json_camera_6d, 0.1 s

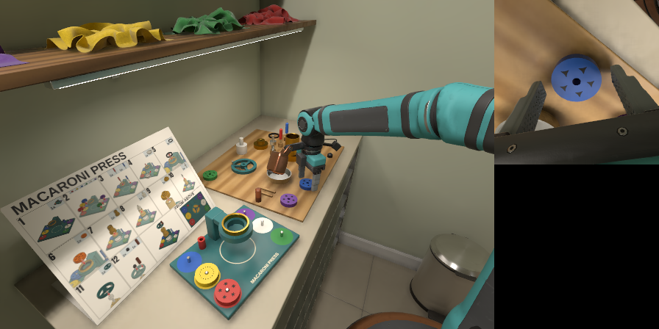R 215 58 894, 4 85 52, 33 48 -81, 76. Camera 559, -4 -85 -52
{"arm": {"position": [0.215, 0.058, 0.894], "rotation": [0.943, -0.203, 0.264, 0.331, 0.484, -0.810], "gripper": 0.076}}

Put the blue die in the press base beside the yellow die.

{"arm": {"position": [0.215, 0.064, 0.897], "rotation": [0.943, -0.202, 0.265, 0.331, 0.484, -0.810], "gripper": 0.076}}
